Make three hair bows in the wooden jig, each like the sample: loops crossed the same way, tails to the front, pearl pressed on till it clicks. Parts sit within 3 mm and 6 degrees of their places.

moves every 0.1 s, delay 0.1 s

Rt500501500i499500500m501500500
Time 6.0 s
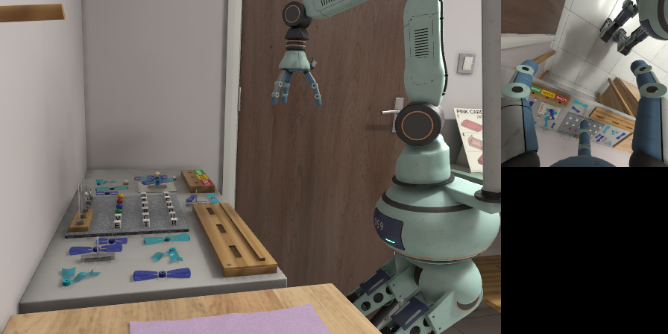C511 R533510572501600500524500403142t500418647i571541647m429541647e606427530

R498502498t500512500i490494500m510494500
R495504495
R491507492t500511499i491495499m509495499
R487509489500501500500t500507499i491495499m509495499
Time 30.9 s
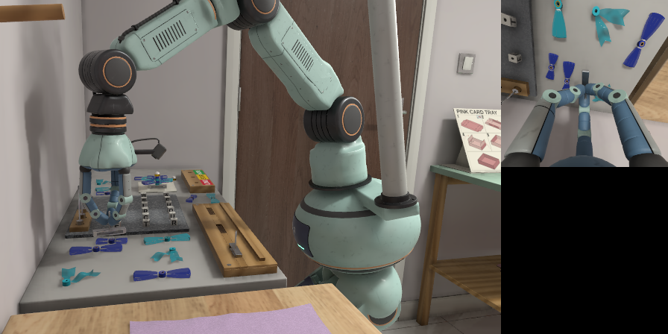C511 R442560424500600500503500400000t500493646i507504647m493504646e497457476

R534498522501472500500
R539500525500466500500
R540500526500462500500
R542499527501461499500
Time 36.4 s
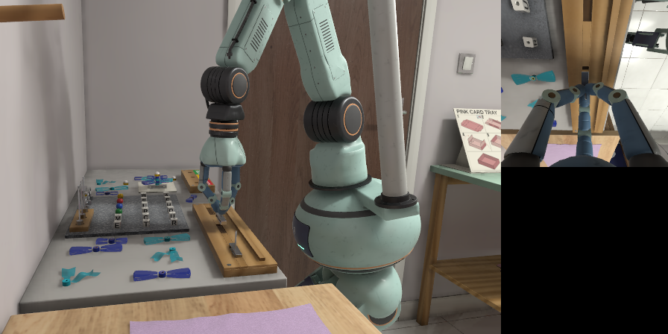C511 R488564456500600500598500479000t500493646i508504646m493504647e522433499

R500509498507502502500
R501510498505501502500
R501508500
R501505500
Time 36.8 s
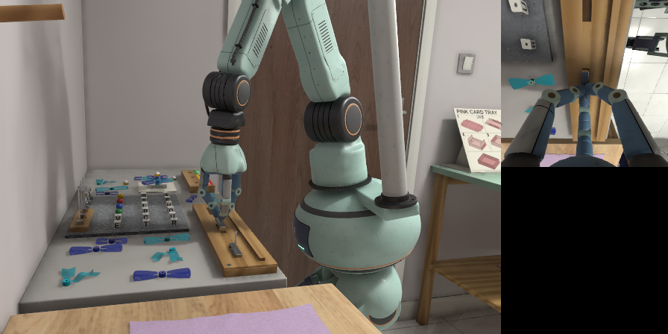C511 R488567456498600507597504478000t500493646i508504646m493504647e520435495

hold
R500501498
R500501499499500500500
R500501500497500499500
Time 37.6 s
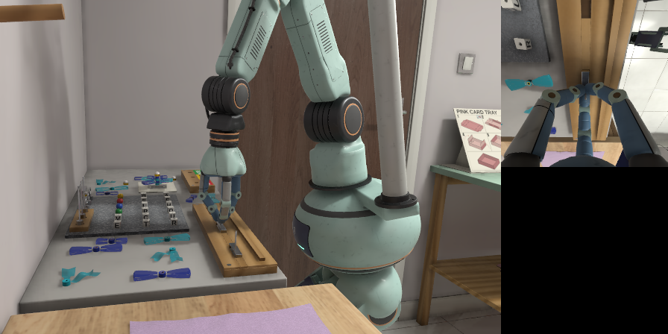C511 R488568456499600501597501477000t500493646i508504646m493504647e519435495

R500501501
hold
hold
hold
hold
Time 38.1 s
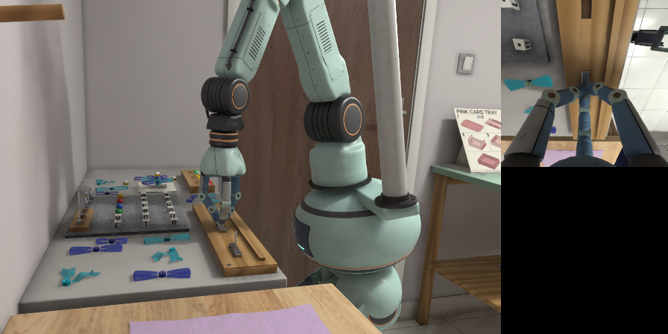C511 R488569456500600500597500477000t500493646i508504646m493504647e519435496

Ri495499498m505498497
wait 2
Rt500501500i497499499m502499499
Rt500499500i500499500m500500501
Rt500498500i502501500m498501500
Rt500496500i504502500m497502500
Rt500490500i509506500m491506499
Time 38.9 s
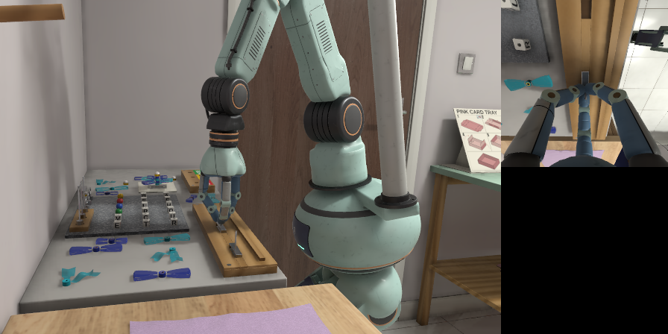C511 R488569456500600500597500477002t500492646i508504647m492504647e519435496

Rt500488500i509506500m490507500
Rm492505500
hold
hold
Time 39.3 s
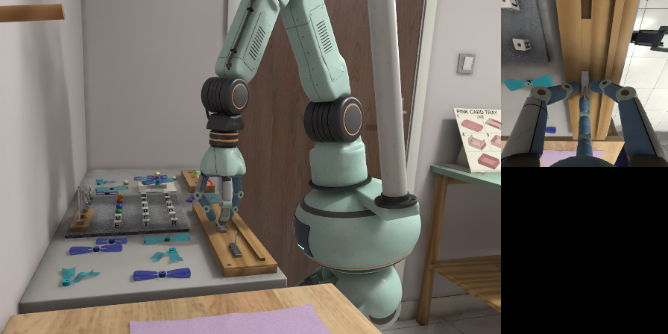C511 R488569456500600500597500477023t500481646i517510647m483510647e519435496

hold
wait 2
R500494500t500502499i495498498m504497498
R500488500t500513494i482490490m518490490
R500483500t500504498i494496497m506496497
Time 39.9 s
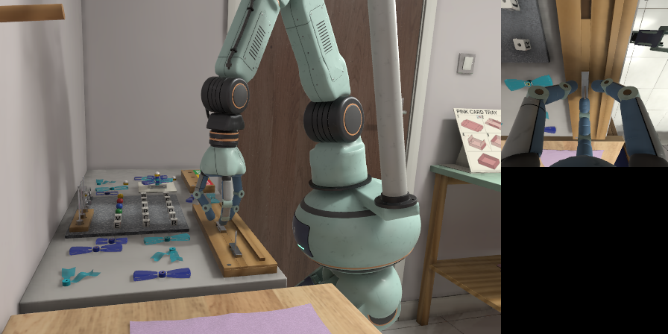C511 R488568456500600500597500477025t500480646i518510646m482510646e520435497

R498481502t500514493i483490489m518490489
R489484509500504500500t500498502i502501502m498501502
R479489517500510501500t500508497i489494494m511494494
R468494526499517502500t500492504i507505505m493505505
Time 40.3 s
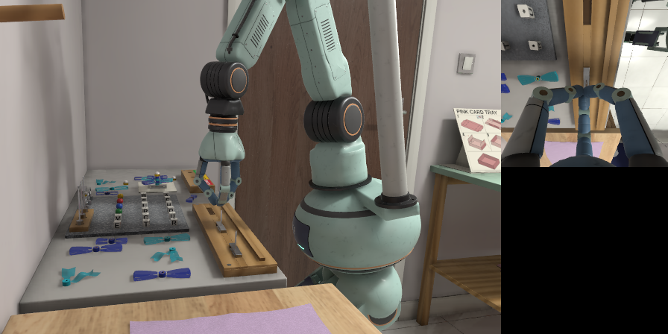C511 R486561458500600500597500475000t500490642i506503640m494502640e524432501

R458497533499524504500t500493504i509506505m491506505
R452499538498531504500
R450500541497535505500
R450500541496539505500m498502501
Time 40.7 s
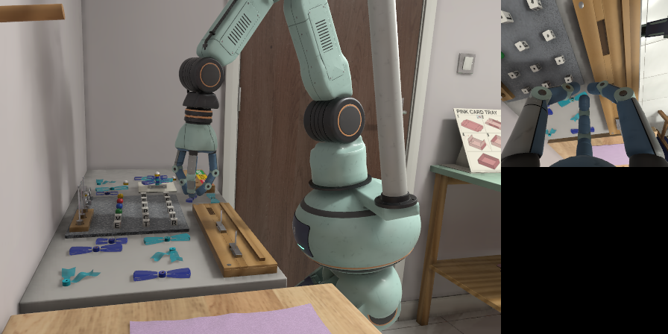C511 R469559471495600498582503444016t500483646i513507645m487507645e521432504

R451500540495541505500i501501501
R452500540494542505500
R454501538493541505500
R454500538492542505500
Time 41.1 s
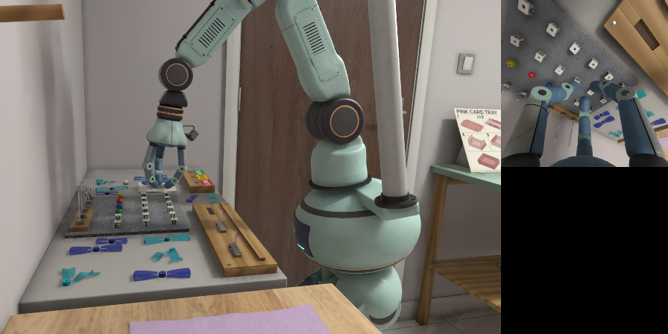C511 R447559487487599495536500407020t500482647i516509647m485509646e514435507

R454500538492543505500
R455500537491541504500
R454500538489541504500
R453500539488540504500
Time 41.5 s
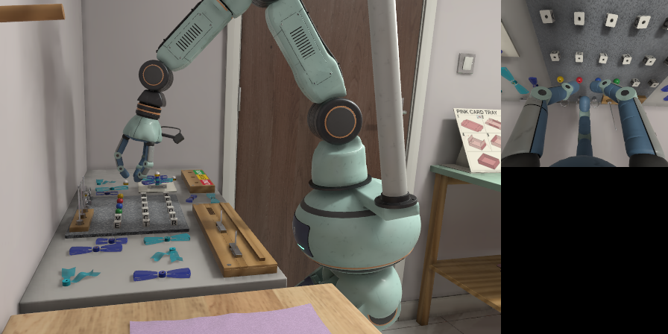C511 R426559503478597493475488404020t500482647i516509647m485509646e505440511

R451500540488540504500
R452500539488536503500
R454501537488532503500
R458501534490526502500
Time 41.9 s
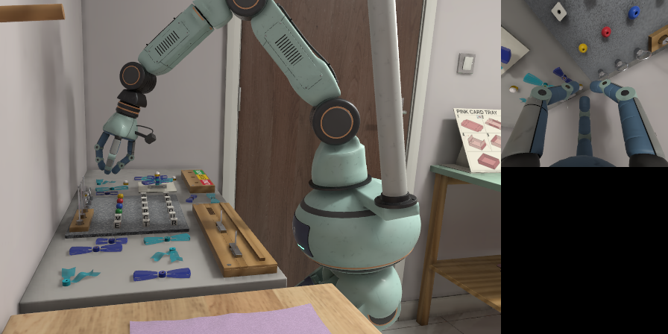C511 R405559519470595491428471437020t500482647i516509647m485509646e494448518

R464502530492520502500
R471506523494515502500
R478510518496511502500
R487515510498506501500
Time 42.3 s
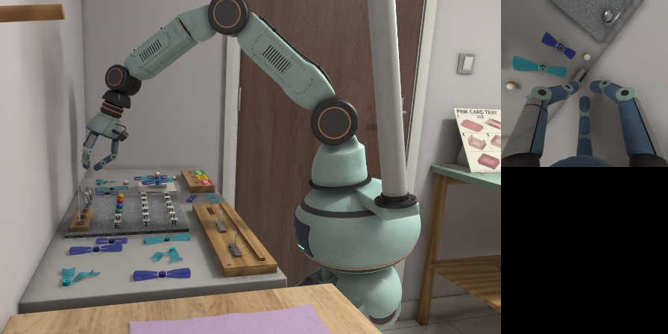C511 R388560532465593489413464468020t500482647i516509647m485509646e484458524

R494518504499503501500
R498515501
R500509500
R500505500
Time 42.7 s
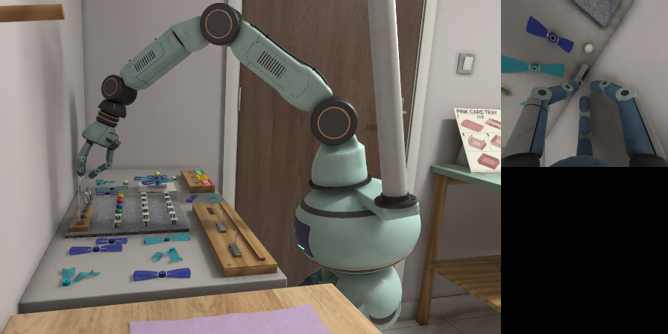C511 R384566534464593489411462474020t500482647i516509647m485509646e480463526

hold
hold
hold
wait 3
R500503500
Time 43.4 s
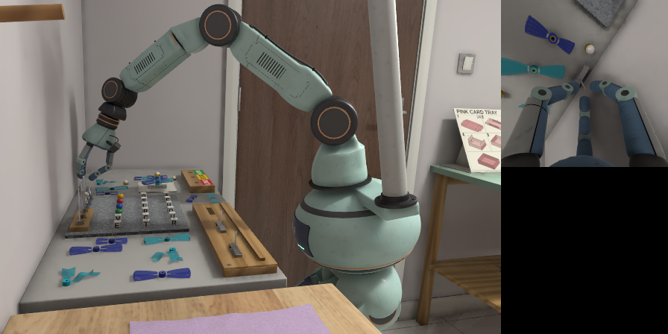C511 R384568534463592489411462474020t500482647i516509647m485509646e480463526

R499506500
R498508500
R498508500
R499507500
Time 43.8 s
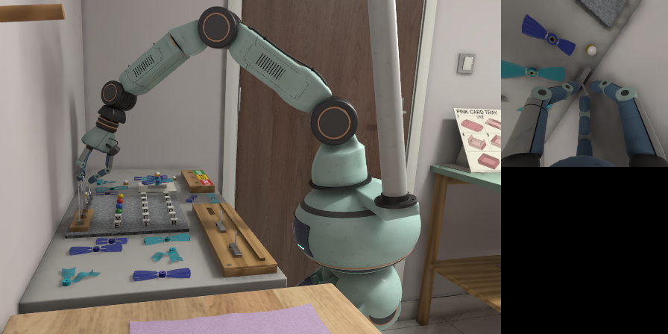C511 R384570534464593489411462474020t500482647i516509647m485509646e479465526

R499505500
hold
R500501500
Rt500505500i495497500m503498500
hold
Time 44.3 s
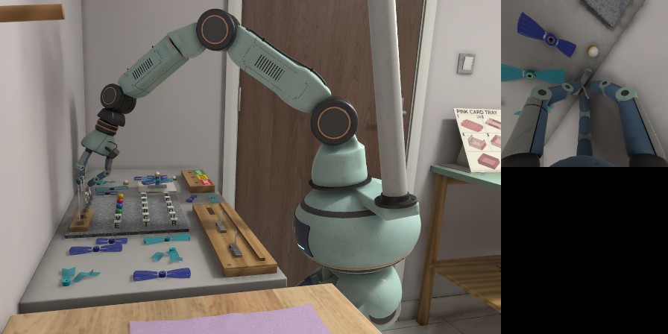C511 R384572534463592489411462474020t500482647i516509647m485509646e478466526

Rt500505500i495497500m503498500
Rt500505500i495497499m504498500
Rt500505500i495497500m504498500
Rt500505500i495497500m504498500
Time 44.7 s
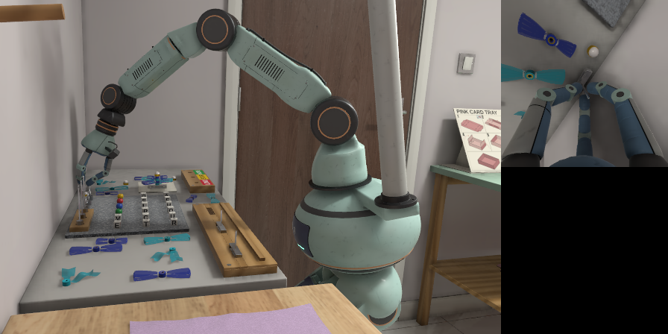C511 R384572534463592489411462474010t500488647i510506647m488507646e478466526

Rt500505500i496497500m504497500
Rt500505500i496497500m504497500
Rt500501499i497498498m501499499
Rt500501499m502499498
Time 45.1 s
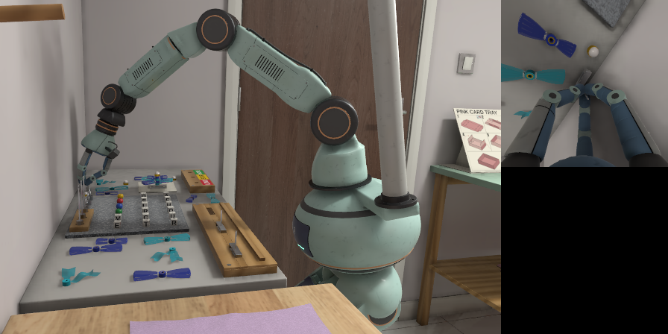C511 R384572534463592489411462474001t500493647i507504648m491505647e478466526

hold
Ri498499499
hold
hold
R501498500
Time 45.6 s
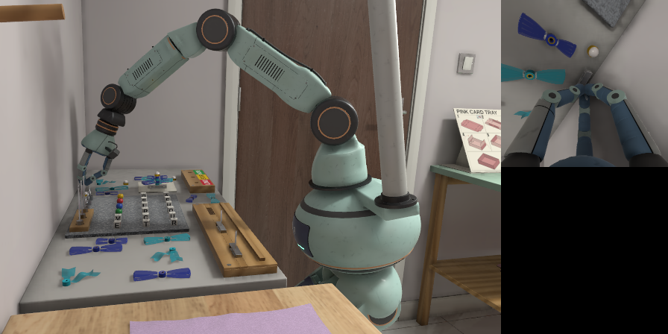C511 R384572534463592489411462474001t500493647i507503647m491505646e478466526

R502494500500500499500
R506490500501500496500t500501499
R510487499502500493500
R516489498503500486500
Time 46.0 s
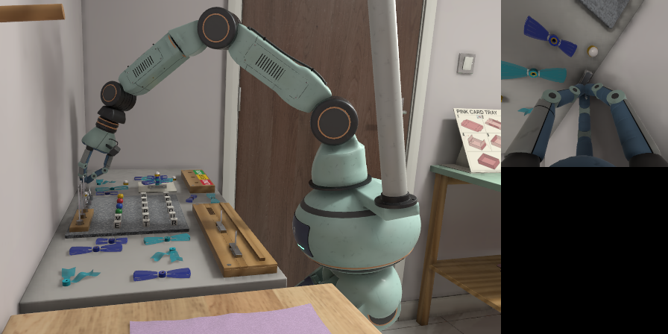C511 R385570534466593490410464474001t500493647i507503647m491505646e479465526

R520491498505500480500
R520494499506500479500
R518494500505500482500
R513496500503500489500
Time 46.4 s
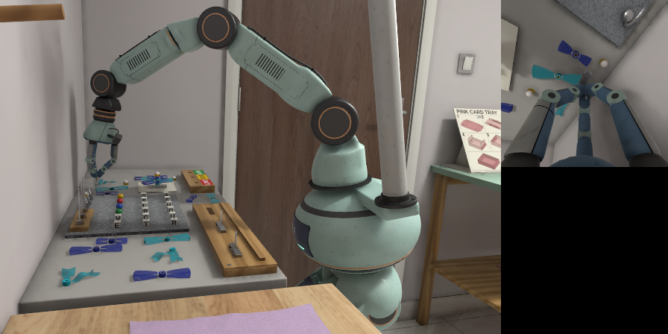C511 R393566534489599497405489472001t500493646i507503647m491505646e478466524

R508498499501500495500
R504499499
R502500500500500499500
Ri497500498
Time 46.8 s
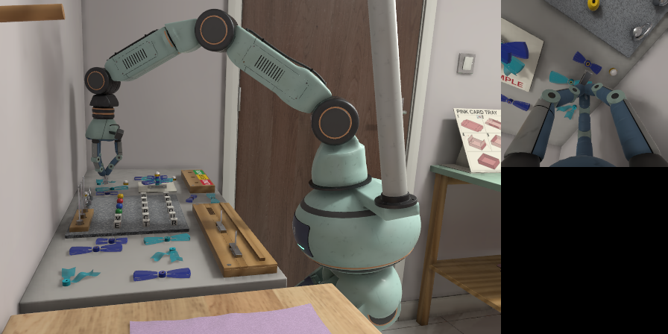C511 R398564534499600500404499472001t500493646i507503647m491505646e477467523

hold
hold
Ri498499499
hold
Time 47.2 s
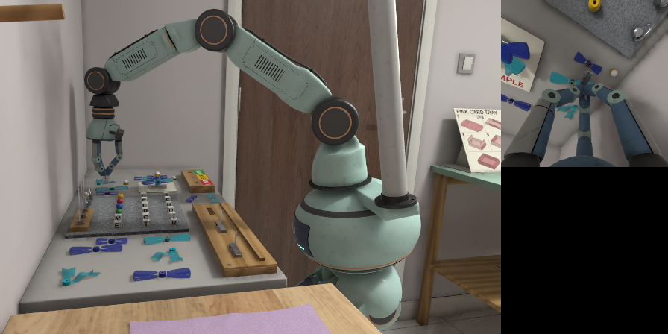C511 R398565534500600500404500472000t500493646i506504646m491505646e477467523

hold
R501495499t500503499i496499498m504498498
R504490497i495498498
R511488493
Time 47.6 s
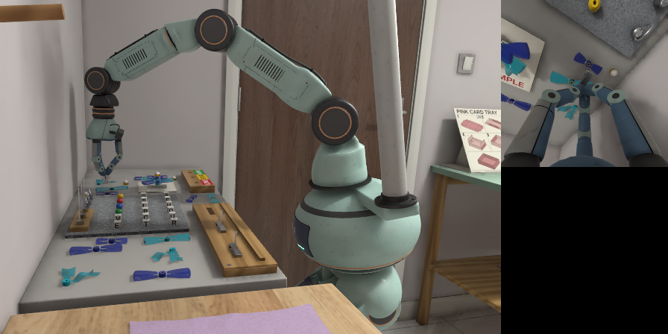C511 R398564534500600500404500472000t500493646i506504647m491505646e477467523

R520489488500501501500
R529491481m505498498
R538495476499501501500
R546499471499500502500
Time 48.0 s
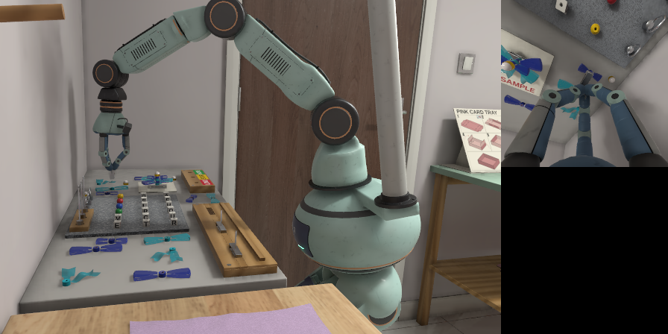C511 R406559529499600500404499473000t500493646i506504647m491505646e484457520

R552500467499501502500
R553500466499501502500
R554500465499501502500
R554500466498501503500
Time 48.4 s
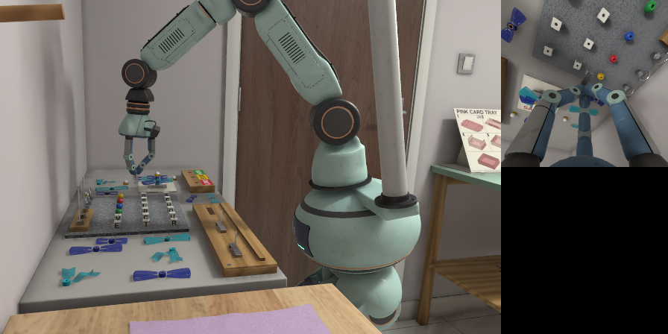C511 R428559516495600499404494474000t500493646i506504647m492505646e500443515

R555500465498501503500
R554500466498501502500
R553500467499501501500
R549500469499500501500
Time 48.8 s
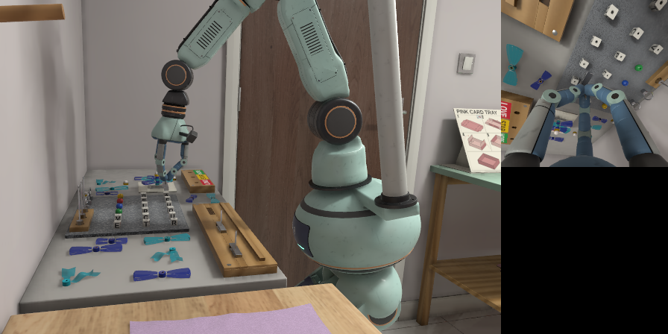C511 R451559502489599497404489475000t500493646i506504647m492505646e518433511

R545501471499500501500
R538501475499500501500
R531502479
R525505484499500500500
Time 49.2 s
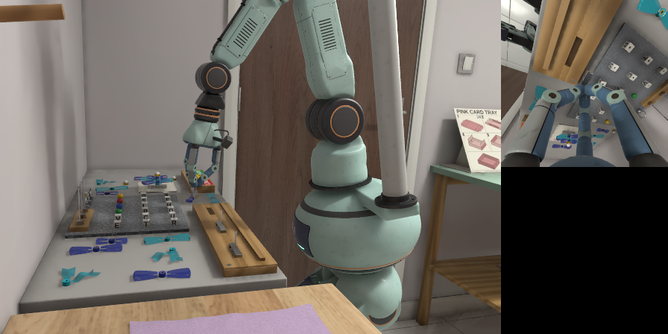C511 R471559491486599496404486476000t500493646i506504647m492505646e531429512

R518507488
R510508493
R504507497
hold
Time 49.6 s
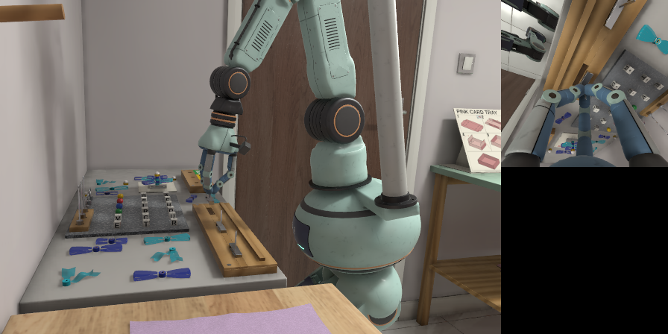C511 R480562486486599496404486476000t500493646i506504647m492505646e533428512

R499501500499500500500
hold
hold
R500500500
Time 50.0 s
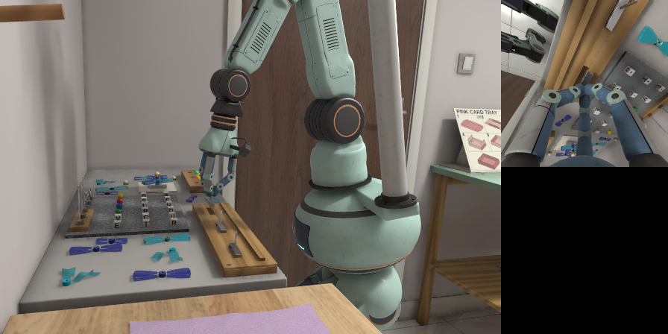C511 R480563485486599495404485476000t500493646i506504647m492505646e532429511

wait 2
R501503501498501499500
R501506502497501499500
R501508502496500499500
R500509502496500499500
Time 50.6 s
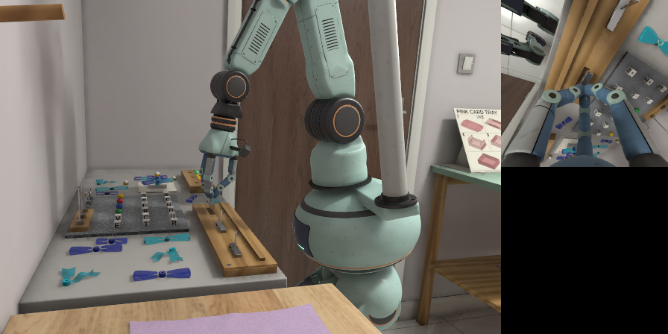C511 R480564486487599493404486478000t500493646i506504647m492505646e531429511

R500508501
R500505501499500500500
R500502501
hold
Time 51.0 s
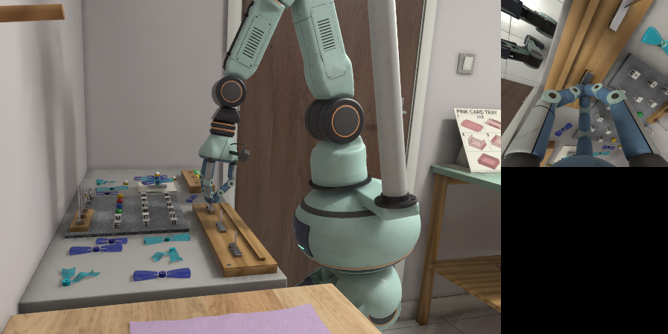C511 R480567486488599489403486478000t500493646i506504647m492505646e528430510

R500501501
R500501501501500500500
R500501500503500501500
R500502498504500501500
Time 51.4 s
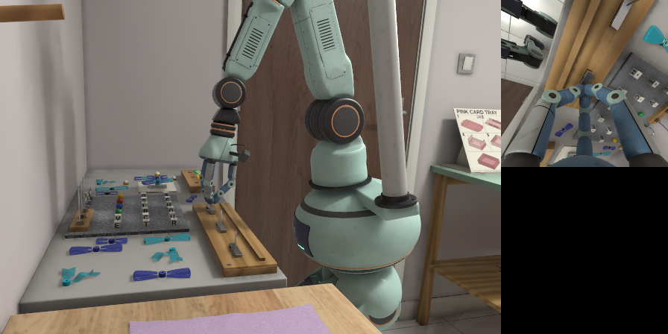C511 R480567487488599489403486478000t500493646i506504647m492505646e527430510

R501502498504501501500i497499498
R500501498503501501500
R500501499
hold
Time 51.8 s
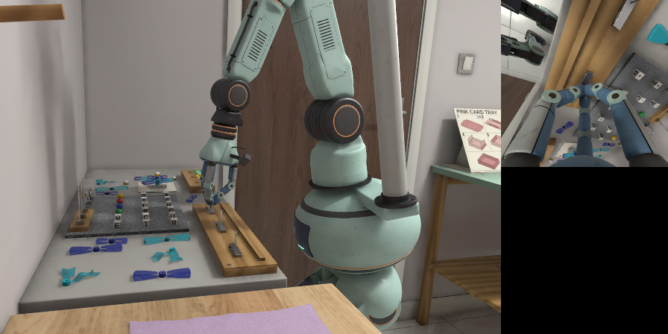C511 R480568486486599495404486478000t500493646i506504647m492505646e526430509

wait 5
Rt500501499i498499499m502499498
Rt500499500i499500500m501500500
Rt500498500i502501500m498501500
Rt500496500i504502500m496502500
Rt500489500i510506500m490505500
Rt500488500i511506500m490506500
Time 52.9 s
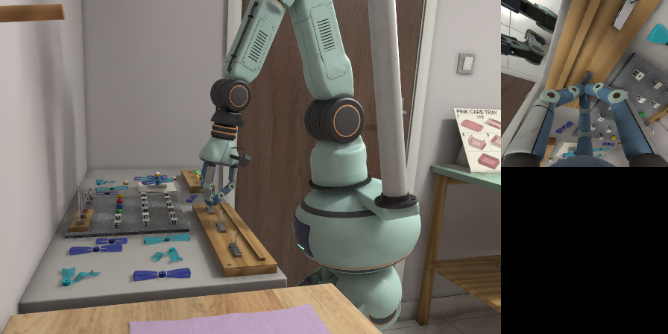C511 R480568486486599495404485478004t500491646i508505647m490506646e526430509

Ri508505500m494503500
hold
hold
hold
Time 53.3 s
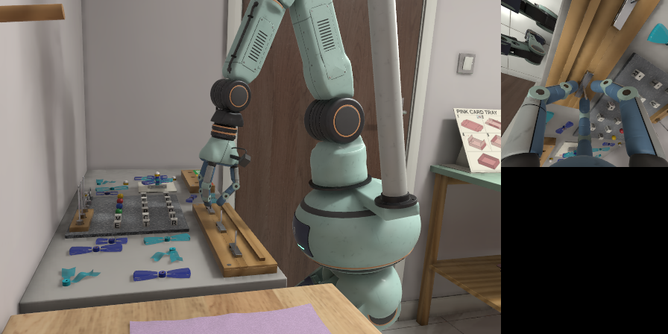C511 R480568486486599495404485478026t500480646i518511646m482510646e526430509

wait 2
R500495500t500497500i502501500m498501500
R500489500
R500483499t500498500
R500481498
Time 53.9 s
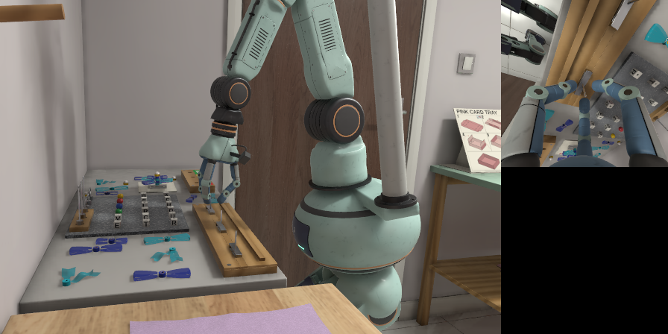C511 R480566486486599495404485478029t500477646i519511646m481511646e529429510

R498484490500502499500
R494489480500506498500
R490494467499511497500
R487497455499517497500
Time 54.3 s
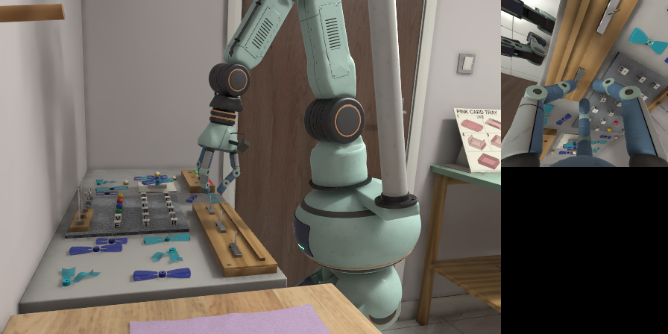C511 R479559482487599496403486482030t500477646i520512647m480511646e533428511

R485499447499523496500
R484500445498526495500
R484500448498526495500
R486500454498524496500
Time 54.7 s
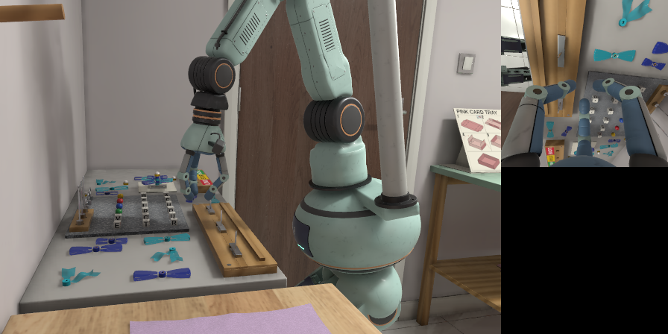C511 R474558460492600498401492513030t500477646i520512647m480511646e522432502

R489502462499520497500
R491503469499516497500
R492507473499513498500
R493512477500511499500
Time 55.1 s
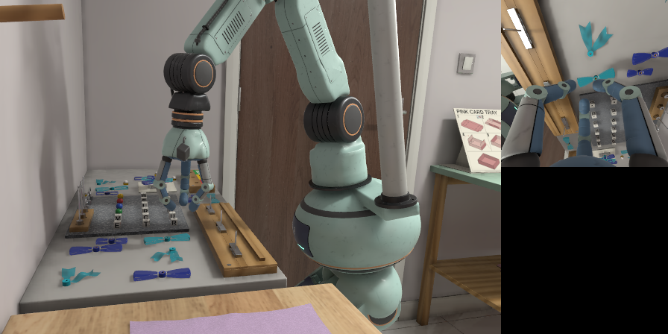C511 R469559443497600500410497543030t500477646i520512647m480511646e514438491

R495518483500510499500
R496522488499509499500
R498522492499508499500
R499520496500506499500
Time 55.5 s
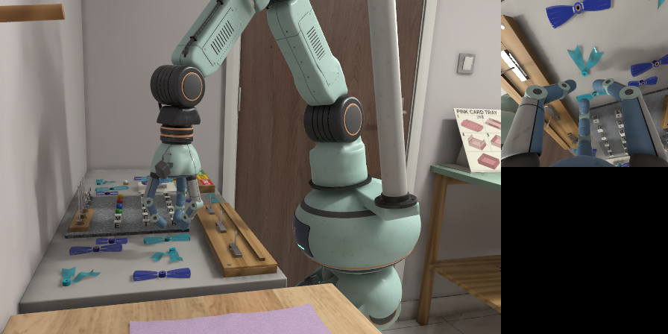C511 R467566435499600500417499556030t500477646i520512647m480511646e509444484

R499515499
R499509500
R500504500
hold
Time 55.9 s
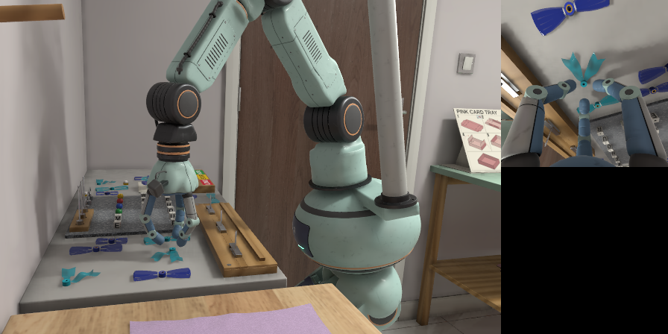C511 R467573434500600500420500561030t500477646i520512647m480511646e506448480

hold
R500500500
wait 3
R501505501
R501510502
